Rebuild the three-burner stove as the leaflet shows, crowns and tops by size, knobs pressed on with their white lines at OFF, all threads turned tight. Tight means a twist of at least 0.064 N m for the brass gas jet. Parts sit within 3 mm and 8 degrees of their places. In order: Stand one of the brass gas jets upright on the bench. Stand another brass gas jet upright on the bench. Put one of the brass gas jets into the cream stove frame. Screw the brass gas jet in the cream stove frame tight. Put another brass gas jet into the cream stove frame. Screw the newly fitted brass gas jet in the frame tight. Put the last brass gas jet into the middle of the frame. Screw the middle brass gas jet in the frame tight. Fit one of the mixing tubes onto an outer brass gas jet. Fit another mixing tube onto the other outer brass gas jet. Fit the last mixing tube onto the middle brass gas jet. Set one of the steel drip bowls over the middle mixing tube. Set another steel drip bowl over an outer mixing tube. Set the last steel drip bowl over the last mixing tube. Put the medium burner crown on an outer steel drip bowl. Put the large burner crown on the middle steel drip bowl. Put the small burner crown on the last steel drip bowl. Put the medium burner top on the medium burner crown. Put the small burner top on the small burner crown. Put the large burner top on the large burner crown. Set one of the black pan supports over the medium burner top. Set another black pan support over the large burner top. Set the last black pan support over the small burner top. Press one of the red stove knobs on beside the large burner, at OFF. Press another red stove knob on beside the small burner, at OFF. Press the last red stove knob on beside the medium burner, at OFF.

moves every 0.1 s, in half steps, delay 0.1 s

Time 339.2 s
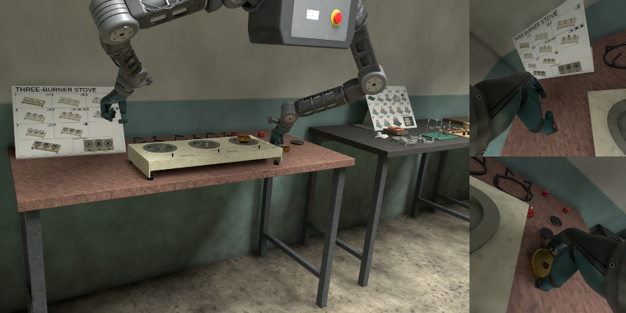C516 R555616698499600500485500599066t515507625i524588626m506588625r490540563e637526648 L396578611500600501587500451019t517476606i517429607m506457574r490460566e424490517

R498404502r500500497
R492394497r500501497e529466523
R477396489e515476522
R457412479500490500500
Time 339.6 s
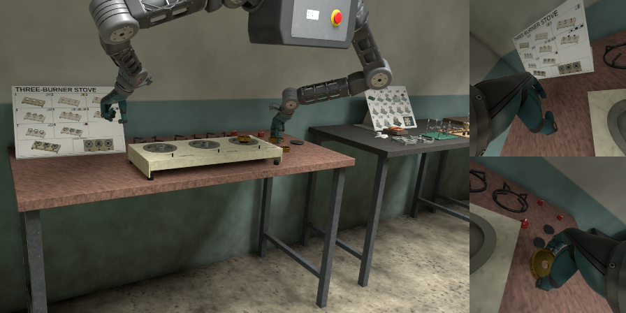C516 R555599698499600500485500599066t515507625i524588625m506588625r490541559e642520651 L396578611500600501587500451019t517476606i517429607m506457574r490460566e424490516

R438436469500476500500r500501498
R423462461500466498500
R410480452500464500500
R403492449500466500500
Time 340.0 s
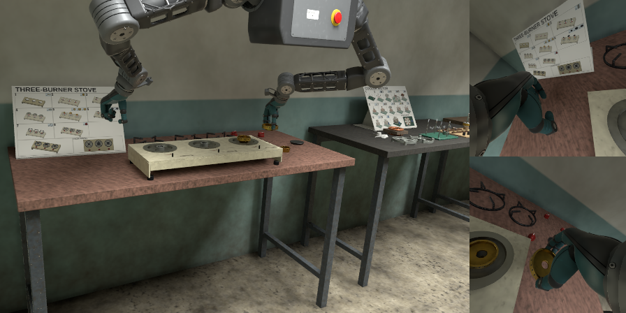C516 R544586693500600500472500596066t515507625i524587625m506588625r490542557e640520654 L396578611500600501587500451019t517476606i517429607m506457574r490460566e424490517

R401498447500466500500e440538507
R401498449500466500500e437534509
R402498451500466502500e434532508
R401498449500466502500e430530504
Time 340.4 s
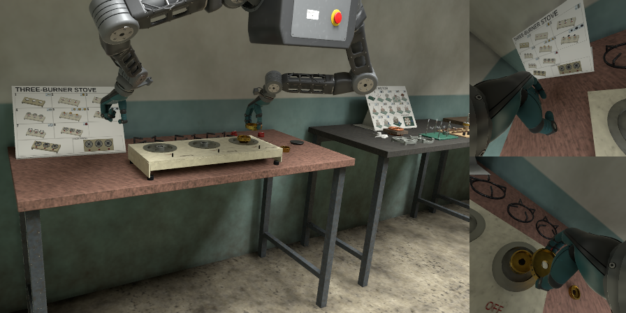C516 R525585682500600501450500587066t515507625i524587625m506588625r490542556e628528655 L396578611500600501587500451019t517476606i517429607m506457574r490460566e424490517

R401498447500466500500e428528504
R401496447500466500500e424524505
R401498449498466500500e422520507
R401498449498466502500e420516507
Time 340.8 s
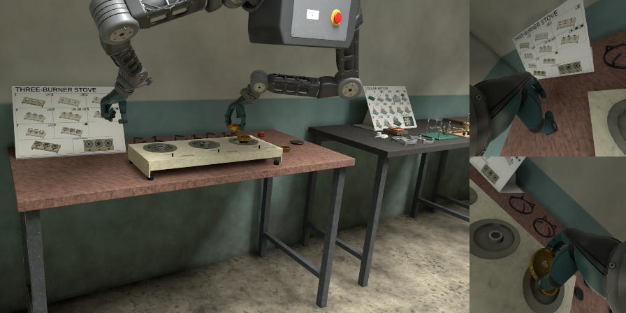C516 R503585670500600501429499571066t515507625i524587625m506588625r490542556e610535656 L396578611500600501587501451019t517476606i517429607m506457574r490460566e424490517

R401498449500466502500e418512506
R403502449500466502500
R410508452500464500500
R429522464500468500500
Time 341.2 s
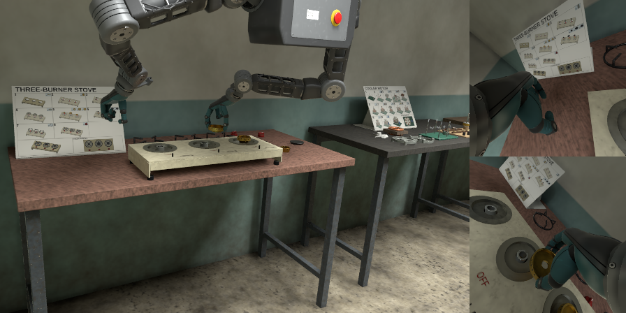C516 R485585661500600501416499555066t515507625i524587625m506588625r490542556e597536656 L396578611500600501587501451019t517476606i517429607m506457574r490460566e424490517

R457538479500472500500
R483540492498482500500
R498522498498490502500
R500504500500498502500
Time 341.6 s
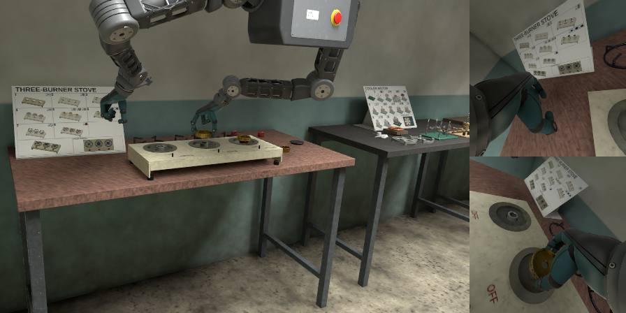C516 R475592656500600500407500538066t515507625i524587625m506588625r490542556e588536657 L396578611500600501587501451019t517476606i517429607m506457574r490460566e424490517

hold
hold
R499502494510500497500
R499504488521500491500
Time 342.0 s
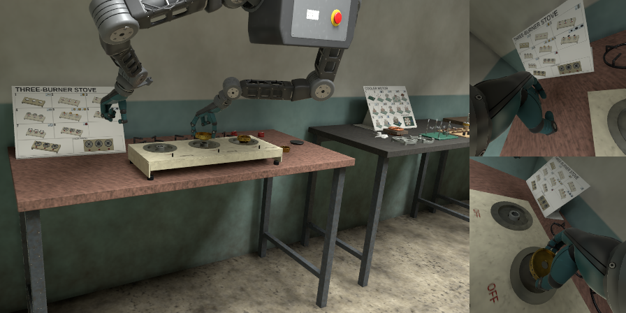C516 R475593656500600501407499537066t515507625i524587625m506588625r490542556e588536657 L396578611500600501587500451019t517476606i517429607m506457574r490460566e424490516

R498506480531500488500
R496506482533500488500
R498508486527500489500
R499508490519500492500i497481499r500501499
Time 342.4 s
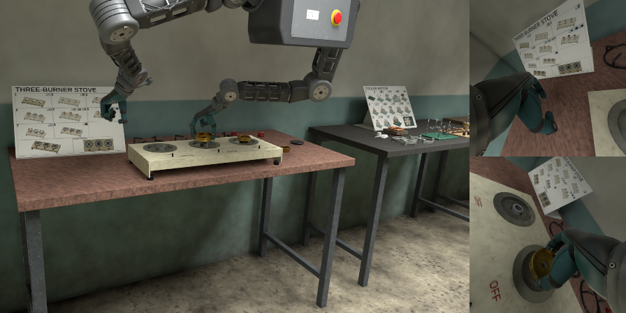C516 R475594654506598518407499536066t515507625i524587625m506588625r490542556e584538653 L396578611500600501587500451019t517476606i517429607m506457574r490460566e424490516

R500508498512500497500
R502508504
R503506508
R503504510498500500500
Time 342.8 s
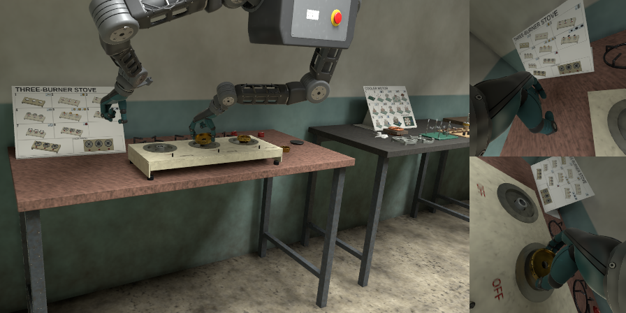C516 R475596653509596528407498536066t515507625i523588625m505588625r490543555e582538651 L396578611500600501587500451019t517476606i517429607m506457574r490460566e424490517

R503502510490500503500
R503502510483500506500
R505506509475500509500e522494520
R503506506471500511500e525492521
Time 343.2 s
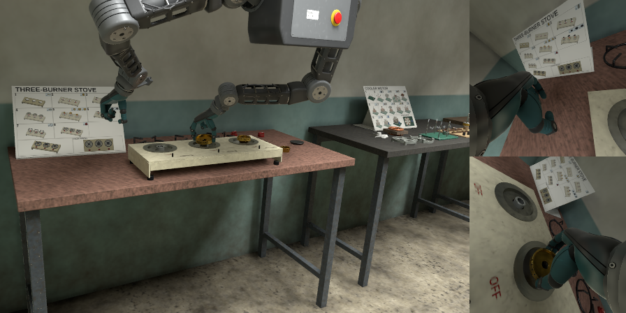C516 R476597654507597522407499536066t515507625i523588625m505588625r490543555e584538652 L396578611500600501587500451019t517476606i517429607m506457574r490460566e424490516

R503506506475500511500
R500506502485500508500
R500504500492500503500
hold
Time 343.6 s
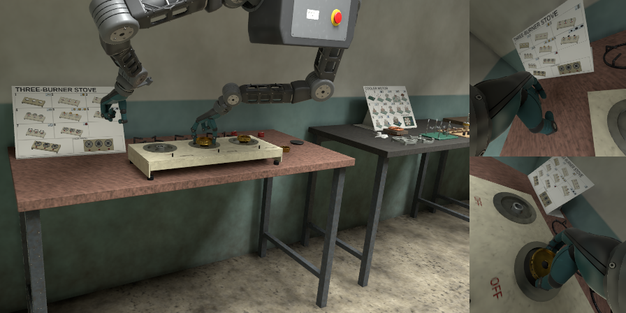C516 R476598655501600506407499536066t515507625i523588625m505588625r490543555e588537655 L396578612500600501587500451019t517476606i517429607m506457574r490460566e424490517

hold
hold
Rt501537494m501481497
hold
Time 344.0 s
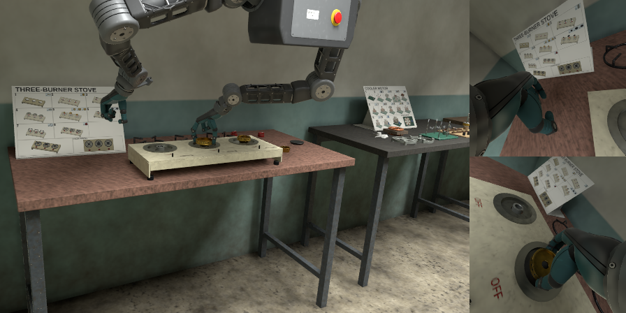C516 R476598655501600505407499536066t515507625i523588625m505588625r490543555e588537656 L396578611500600501587500451019t517476606i517429607m506457574r490460566e424490517

R498500498
Rt500519499i499490500m500490499
R498500500t501500500i500501500m499500500
Rt501498500i500503500m500502500
